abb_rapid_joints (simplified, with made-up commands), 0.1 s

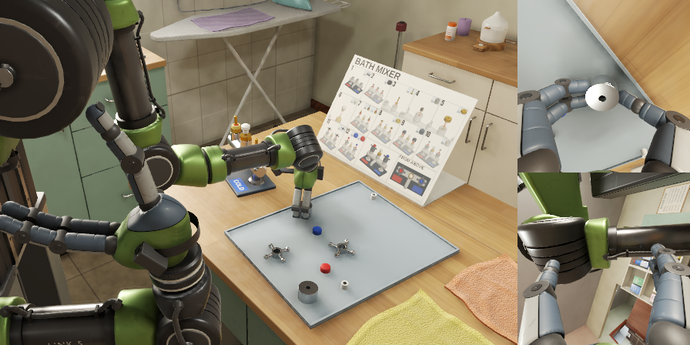R joints 2 -44 135 0 95 0, 76 -220 1404, -72 3 69, -69 2 -72, 126, tips 0 -75 146, 12 74 147, -12 74 147. L joints 19 -2 90 -33 -64 -121, 456 404 877, 0 0 -100, 37 93 0, 33, tips 0 25 129, 12 -25 130, -12 -25 131. Torso joints 783. Base. Camera 220 -660 1666, 10 84 -53, 99 -11 0
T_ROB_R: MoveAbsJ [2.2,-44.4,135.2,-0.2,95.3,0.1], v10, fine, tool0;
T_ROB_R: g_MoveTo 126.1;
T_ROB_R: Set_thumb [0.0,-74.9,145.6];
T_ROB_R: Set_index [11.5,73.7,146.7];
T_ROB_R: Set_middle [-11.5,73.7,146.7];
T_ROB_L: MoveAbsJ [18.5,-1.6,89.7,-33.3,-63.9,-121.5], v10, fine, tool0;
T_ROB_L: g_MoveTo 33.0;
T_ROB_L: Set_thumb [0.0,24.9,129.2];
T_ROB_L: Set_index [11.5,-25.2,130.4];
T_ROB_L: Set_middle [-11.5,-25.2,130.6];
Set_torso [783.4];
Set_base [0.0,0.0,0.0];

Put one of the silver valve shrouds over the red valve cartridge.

T_ROB_R: Set_index [11.5,73.6,146.8];
T_ROB_R: Set_middle [-11.5,73.6,146.8];
T_ROB_L: MoveAbsJ [18.5,-1.6,89.9,-33.2,-64.1,-121.6], v10, fine, tool0;
T_ROB_L: g_MoveTo 18.4;
T_ROB_L: Set_thumb [0.0,20.6,127.4];
T_ROB_L: Set_index [11.5,-21.9,129.1];
T_ROB_L: Set_middle [-11.5,-22.5,129.4];
Set_base [0.0,-0.1,0.0];
